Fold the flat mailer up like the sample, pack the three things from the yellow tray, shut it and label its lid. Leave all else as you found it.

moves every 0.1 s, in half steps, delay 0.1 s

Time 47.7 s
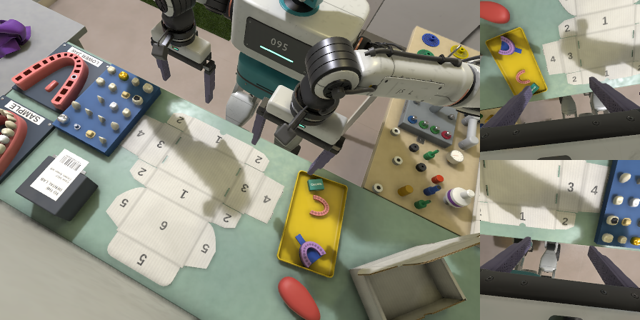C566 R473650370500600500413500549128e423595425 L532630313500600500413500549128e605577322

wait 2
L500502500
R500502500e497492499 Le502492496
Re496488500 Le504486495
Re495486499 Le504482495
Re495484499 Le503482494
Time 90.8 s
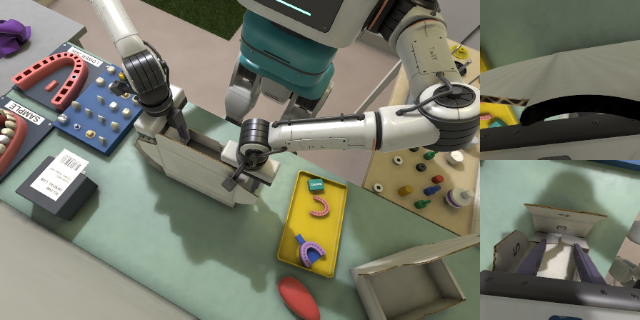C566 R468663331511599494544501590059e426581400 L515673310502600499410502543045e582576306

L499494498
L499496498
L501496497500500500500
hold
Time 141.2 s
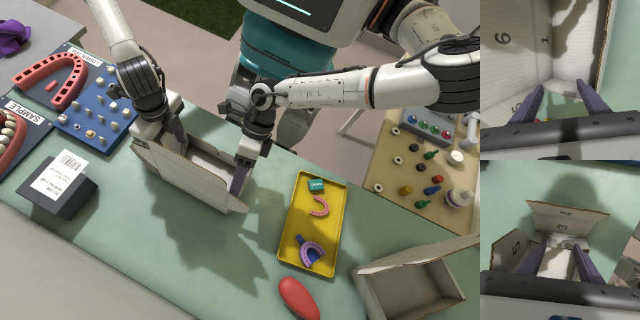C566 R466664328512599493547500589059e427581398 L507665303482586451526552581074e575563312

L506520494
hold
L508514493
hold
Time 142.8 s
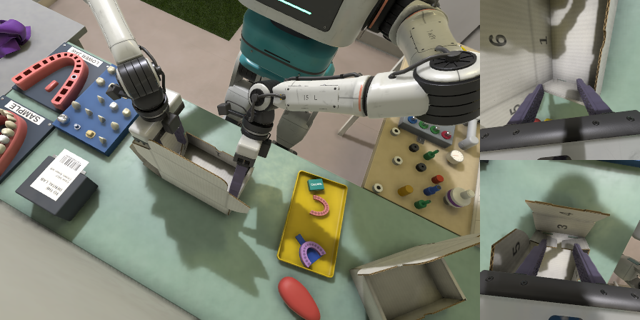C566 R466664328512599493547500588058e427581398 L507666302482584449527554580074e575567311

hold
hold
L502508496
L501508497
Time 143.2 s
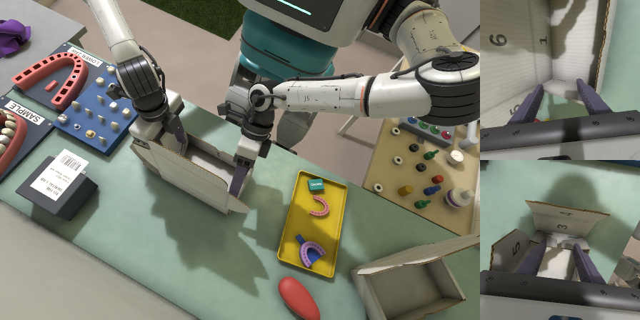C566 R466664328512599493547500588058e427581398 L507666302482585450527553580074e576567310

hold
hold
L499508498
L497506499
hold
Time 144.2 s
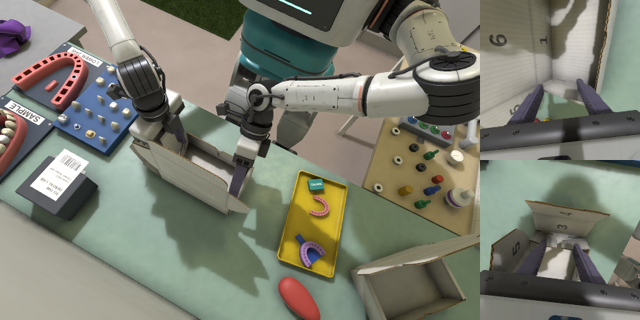C566 R466664328512599493547501588058e427581398 L507666302483584449526554580074e575568311

L497542499
hold
hold
L498540501519496493500
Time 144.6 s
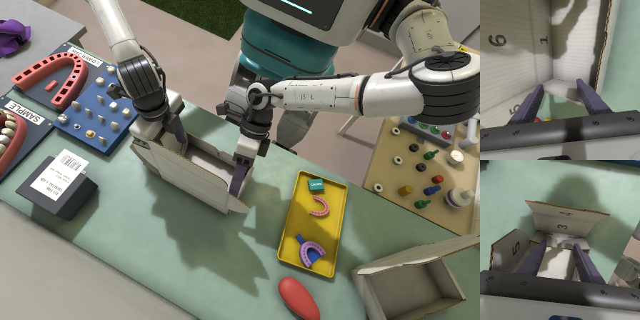C566 R466664328511599493547501588058e427581398 L507667302483583447526556579074e574568311

L497538502528492493500
L497538502527494494500
hold
hold
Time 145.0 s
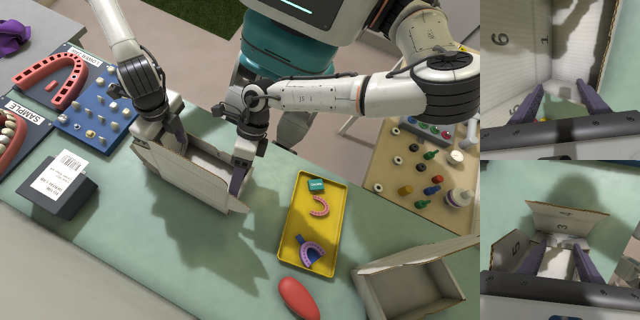C566 R466664328511599493547501588058e427581398 L507666303487587452522549584075e574568311

R498520504
R499508503
R499506503
R500506500
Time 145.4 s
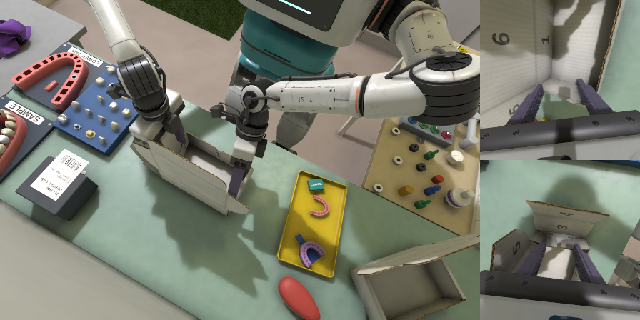C566 R466663328511599494547500588058e427581398 L506666302487587452522550584075e574568311

hold
hold
L502524499502506499500
L500510496489510502500e495496503
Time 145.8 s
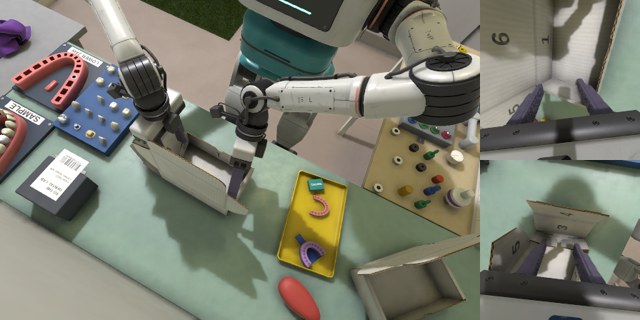C566 R466663328510599494547501588058e427580398 L506666302487586451522551583075e574568311

L500504496494508501500e498494504
hold
hold
hold
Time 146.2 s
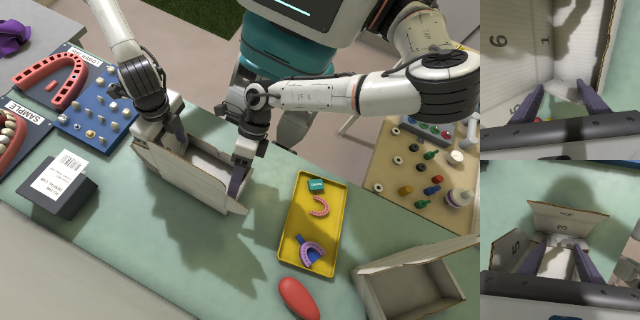C566 R466663328510599494547500588059e427580398 L506666301483583447526556579074e573567311

R500504500
R500502500
L500504500500500500500
hold
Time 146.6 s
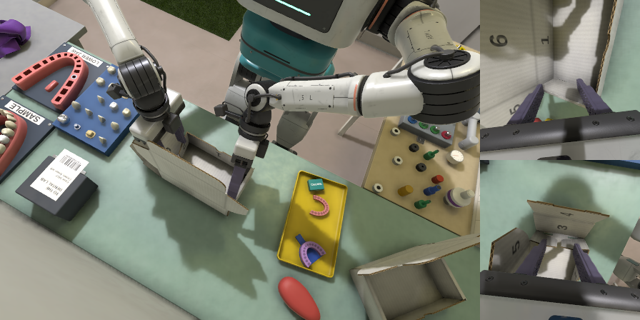C566 R466663328510599494547500588059e427580398 L506666302483583447526555579074e574567311

hold
R500500500
R500498500
hold
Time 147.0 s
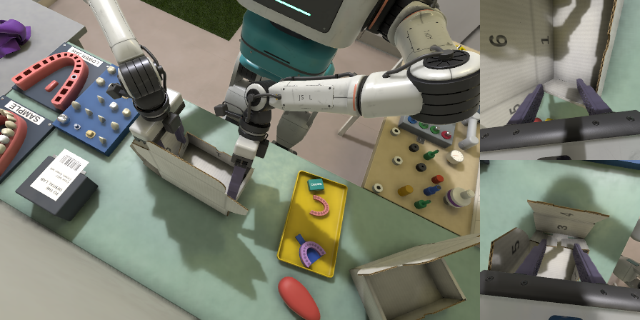C566 R466663328510599494546500589059e427580398 L506666301483583447526555579074e573567311

hold
R500500500
hold
hold
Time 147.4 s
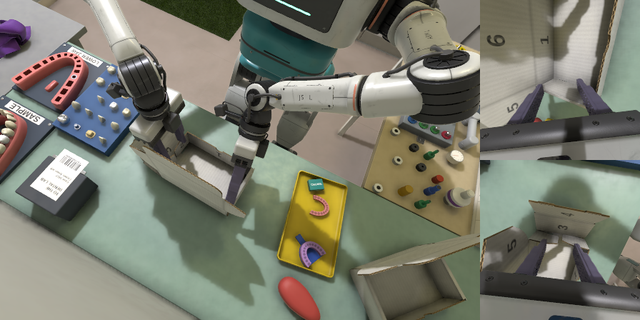C566 R466663328510599494546500589059e427580398 L506666301483583447526555579074e573567311

hold
hold
L500504500498500501500
L499506498497500502500
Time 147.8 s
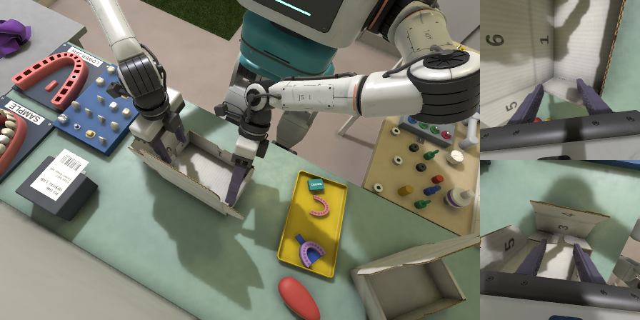C566 R466662328510599494546500589059e427580398 L506666301483583446525556579074e573567311

L500504500496500500500
L500504500
hold
hold
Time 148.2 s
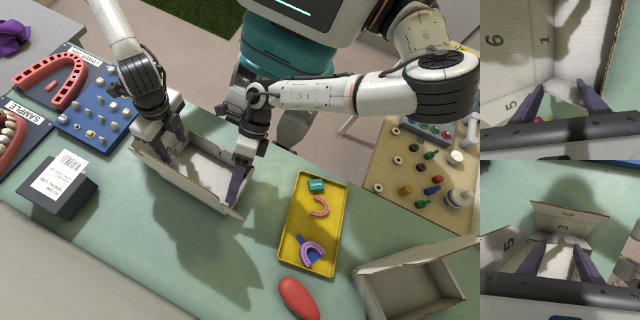C566 R466662328510599494546500589059e427580398 L506667301483581444525558577074e572567312

R499506498 L500502500508500498500
R497510499 L501498502512500497500
R496520498
R497528499 L500502500503500498500
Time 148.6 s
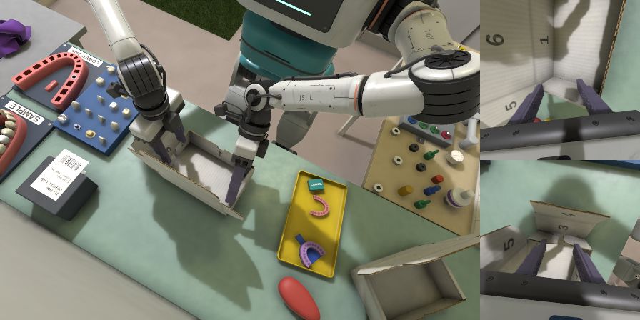C566 R466663328510599494546501589058e427580398 L506666302483584449525554580074e574567311

R497530499 L504500495
L507500492
L505500493
hold
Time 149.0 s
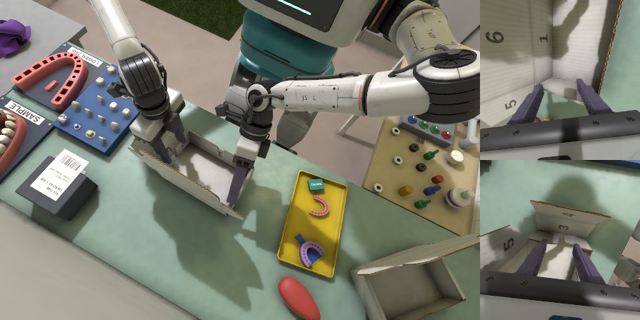C566 R466663328510599493546502589058e427580399 L508666302484585449525553581074e575567311

hold
R496530500503500498491
hold
hold
hold
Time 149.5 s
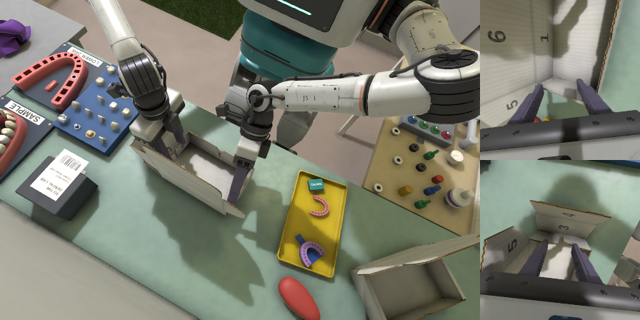C566 R466663328511599493546501589048e427581399 L508666301484585449525553581074e575567311

hold
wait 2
L499506498
L499510498503500498500
L499522498510500497500
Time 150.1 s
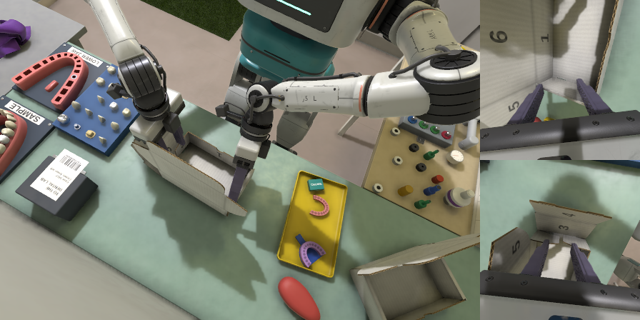C566 R466663328511599493546501589048e427581398 L507666301484585450525553581074e575567311

L500532500513500495500
R496524500503500501500 L500534500511500496500
hold
hold
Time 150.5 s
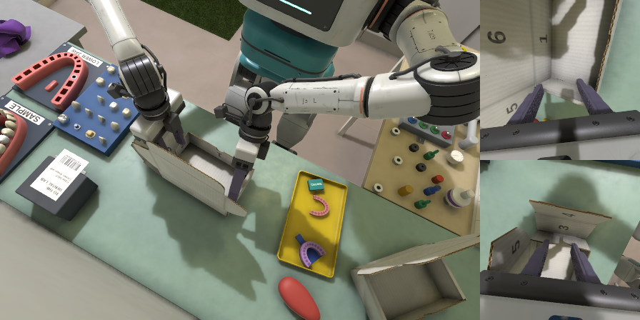C566 R466663328511599493546502589048e427581398 L507667302485586451525551582075e575568310

L502536499
hold
L501516502
L500492507513500495476e508486502
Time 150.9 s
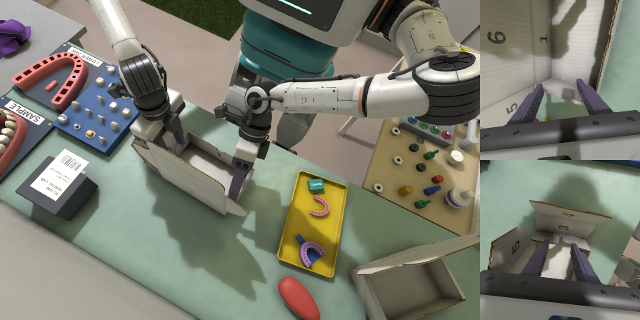C566 R466663328511599493546501589048e427581398 L507667302485586451525551582075e575568311

L498474513523500491500e518478503
L494462513530500492500e525484499
L496466509534500492500e526492497
L500474507532500491500
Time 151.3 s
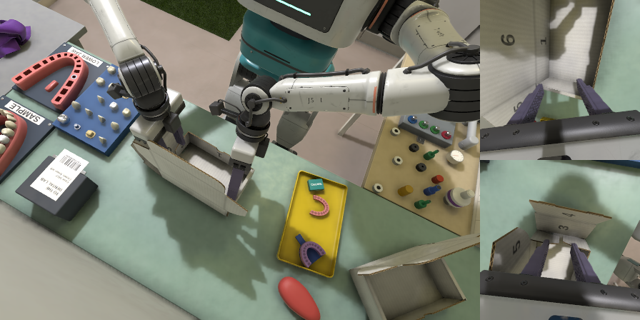C566 R466663328511599493546501589047e427581398 L507660304491595469528533590057e580564311

L501482506532500491460
L502486503532500491460
L503490501532500491471
L503496501530494492500
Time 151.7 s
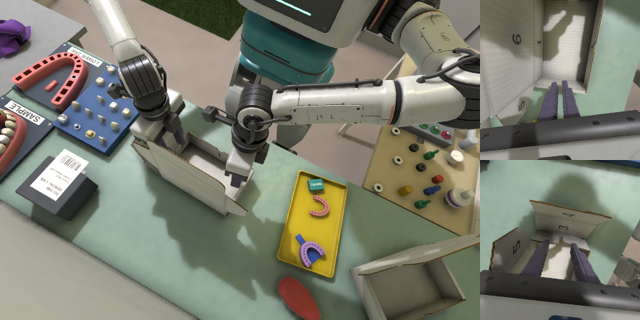C566 R466663328511599493546501589047e427581398 L508656306497600492529508595000e581568309

L502500499519464496500
L499502498506430499500e493490504
L499502498499414498500
L499500498499410498500
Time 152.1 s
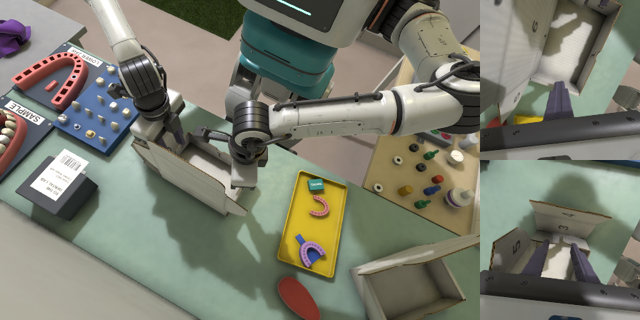C566 R466663328511599493546501589047e427581398 L508655306500600500486500599000e580568309

L499504498500410500500e495484507
L498502497500412500500
L498502497500412500500
L498502497500416500500e495484507
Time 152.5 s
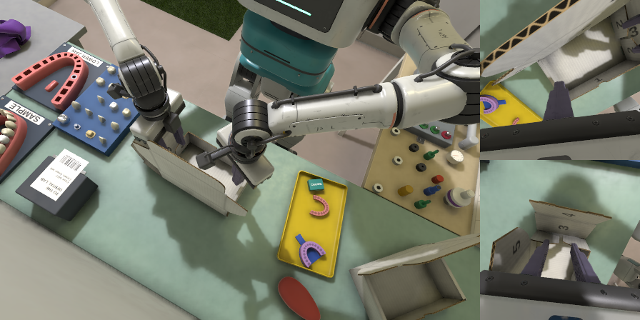C566 R466663328511599493546501589047e427581398 L508655306500600500428500569000e579565311

L497502499500448500500
L497502499500482500500
hold
hold
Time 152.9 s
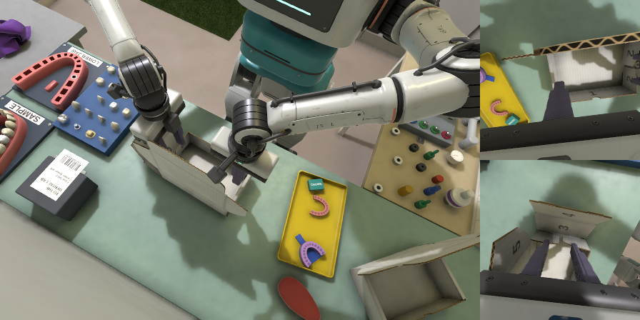C566 R466663328511599493546501589047e427581398 L508655306500600499413500550000e579563311

L498512497499500494522
L495522496496500489500
L494528497493502488500
L495528496494502490500
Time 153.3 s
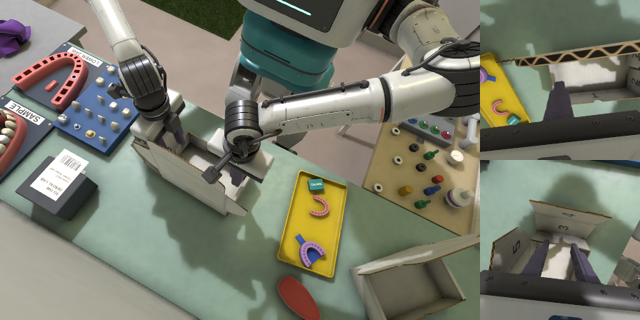C566 R466663328511599493546501589047e427581398 L508659306506600496414507550000e573564312

L497528495
L498530497
L499532498
L499538498e488512500
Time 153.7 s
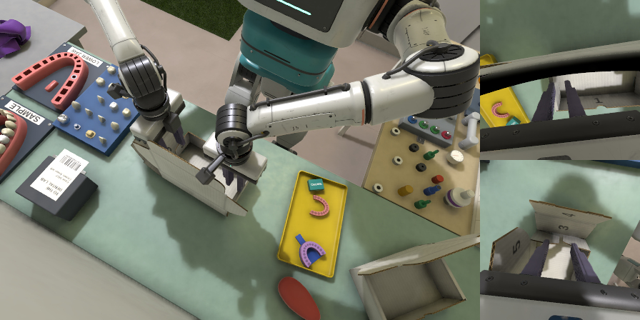C566 R466663328511599493546501589048e427581398 L507662305508599494414510550022e570567313

L501540497502500499500e490512499
hold
hold
hold
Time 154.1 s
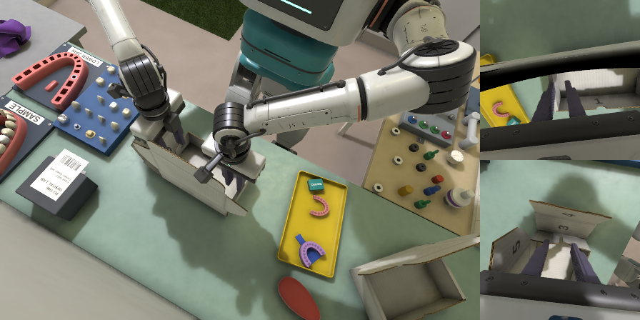C566 R466663328511599493546502589048e427581398 L507662305510599494414512550023e569566313

L501546497
L501552497
L501554497
hold
hold
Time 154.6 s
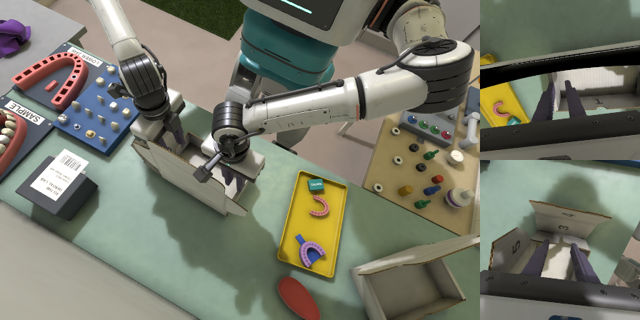C566 R466663328511599493546502589048e427581398 L507663305511599493414513550023e568566314

R496496500 L501522497511500515500
R496470500504498500540 L497496499518500527500
R497464499501486502540 L483488515520500535500
R495474503499472503540 L465492532518500536478
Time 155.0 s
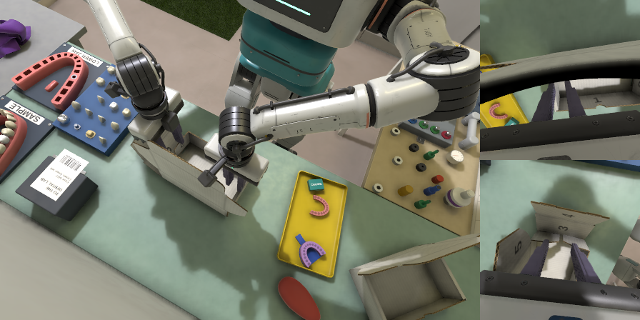C566 R466660328511599495545500589049e427579399 L507662305500600501414500551022e578567310

R492486507499464503540 L456514535517500534500e537526483
R491492505499464503522 L455544531518500531500e525542483
R493492504499464503500 L463564524517500529500
R496490505499464503500e501490502 L472570519514500524500
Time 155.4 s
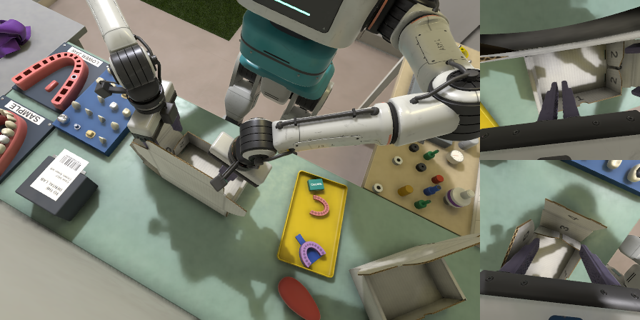C566 R464656329510599496520502598090e427578400 L498667313477596514417473549000e584576306

R494490506500464504500 L483564510508500514500
R493492504500464504500 L492552502503500505500
R493492504499464503500 L498530501
R491492505499464503500 L503524501500500500500
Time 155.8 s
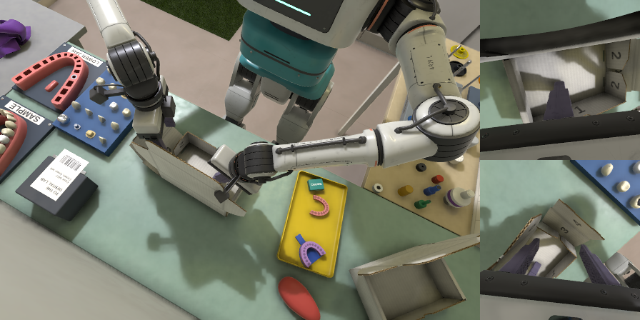C566 R463654331508600498492502600090e427577399 L494677314468593519420462547000e585584305

R489494504499464503500
R489492504499464503500 L503522501
R490492506499466503500
R490492506499466503500
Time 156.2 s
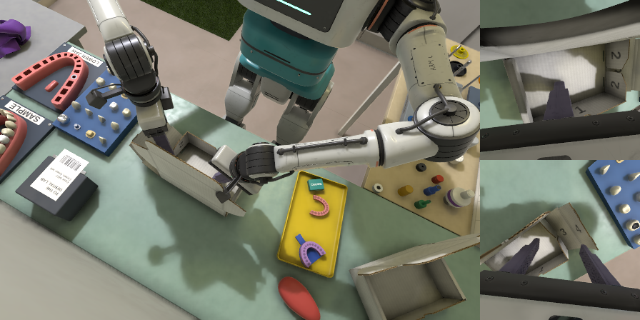C566 R461652332506600499466503594090e426577401 L494677314467592519420462547000e585584305

R485492506499464503500
R482492508500464504500
R478494510500464504500
R473494513499464503500
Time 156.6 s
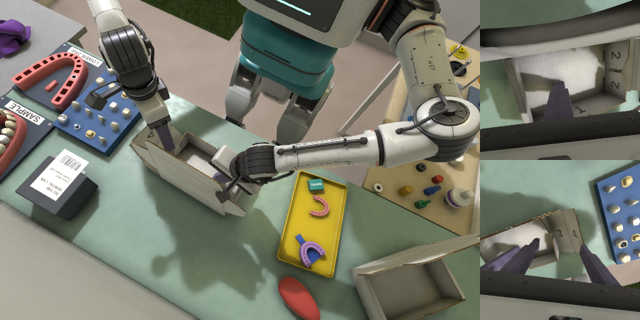C566 R458649334503600500442502581090e425577403 L494677314467592519420462547000e585584305

R452496525501466502500e482496536
R432498537501470502500e476496551
R417502544499472503500
R412506547499472503500
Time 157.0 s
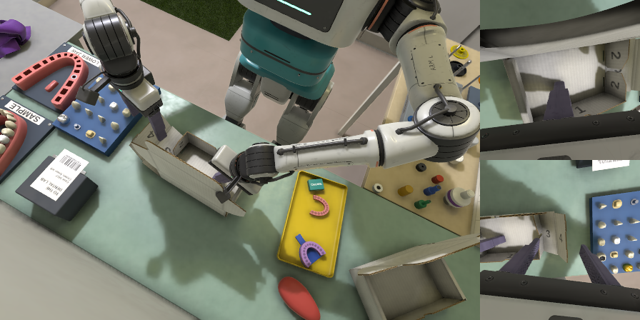C566 R447648341501600500423501564090e420577414 L494677314467592519420462547000e585584305

R422524541501476502500
R444544530501482502500
R487546505501490502500
R530534480501496502500
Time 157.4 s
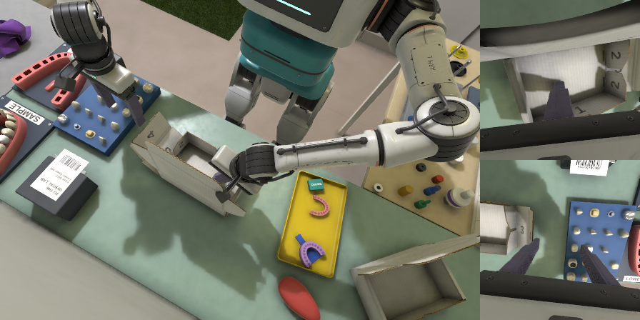C566 R433654349500600500414501551090e417581422 L494677314467592519420462547000e585584305

R554500466
R560470463
R561466462e523472452
R561478462e525478451
